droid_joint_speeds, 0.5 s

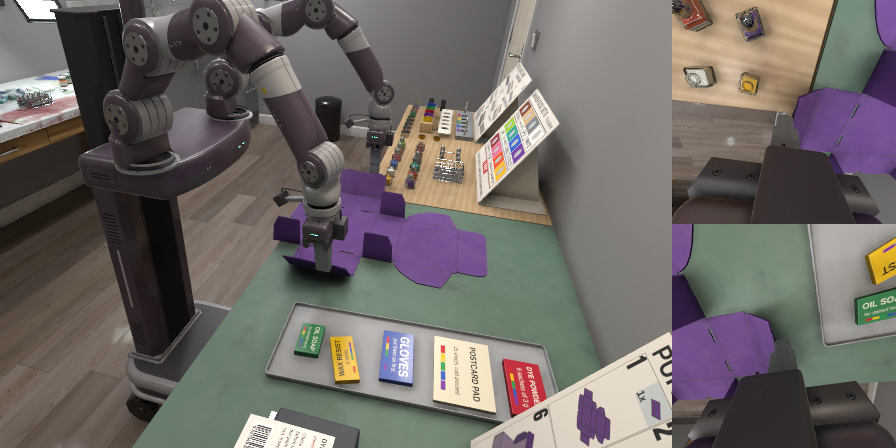R joints 11 31 29 85 9 35 -18, 481 -249 69, 3 9 -100, -1 -100 -9, 0. L joints 13 37 21 87 9 37 -21, 488 263 70, 1 -9 -100, -1 -100 9, 0. Torso joints 686. Base. Camera 662 -918 574, -20 84 -51, 96 26 5

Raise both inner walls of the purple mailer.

[0.38, 0.26, 0.16, -0.25, 0.80, 0.06, -1.10, 1.00, 0.36, 0.27, 0.12, -0.23, 0.73, 0.06, -1.00, 1.00, 0.002, 0.000, 0.000, 0.000]
